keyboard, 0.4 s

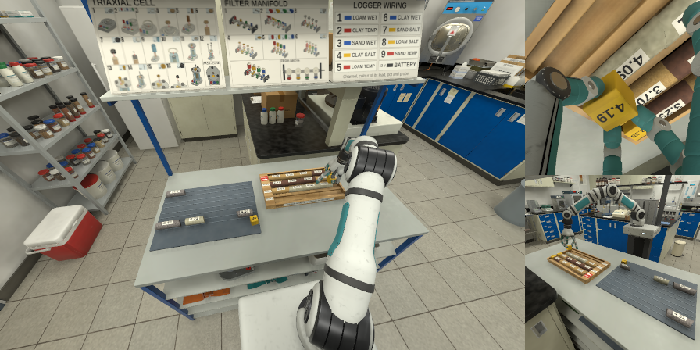R 402 699 735, -3 98 19, -2 -19 98, 35, tips 0 -25 147, 89 -29 145, 15 21 146, -15 21 146, -95 -31 143. Base. Camera 1664, 0 68 73, 100 0 0

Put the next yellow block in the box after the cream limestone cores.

> d45 f8 w23 i1 q7 l1 x15
